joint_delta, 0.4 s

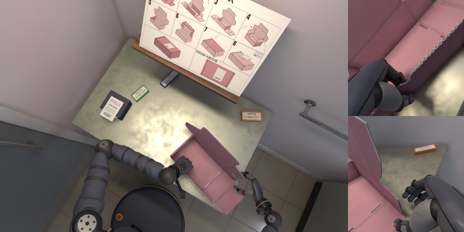R joints 38 44 -38 79 106 -55 -2, 581 -182 41, -24 73 -64, 94 34 3, 44, tips 15 18 124, 21 76 125, 4 76 125, -13 77 122, -28 79 109. L joints 54 35 -69 120 40 -86 55, 457 68 25, -13 5 -99, -93 34 14, 3, tips 15 -36 125, 21 -54 127, 4 -54 126, -13 -54 122, -28 -54 110. Torso joints 635. Base. Camera 434 114 1231, 17 13 -98, 63 -78 0

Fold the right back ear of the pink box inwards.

R502497499494500498498499t500500500i500500500m500500500r500501500l500500500 L487496493477496515491497t503472489i499512494m500504497r500503500l500503500
